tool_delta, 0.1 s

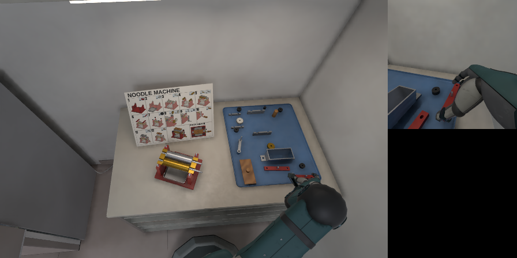R 520 962 342, 9 73 68, 99 -13 2, 53, tips 14 0 125, 15 93 126, 6 44 68. Base. Camera 1012, 0 85 53, 100 0 0

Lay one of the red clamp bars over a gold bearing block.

R499499501500501500502t500499500i500501500m500499505 B500500500
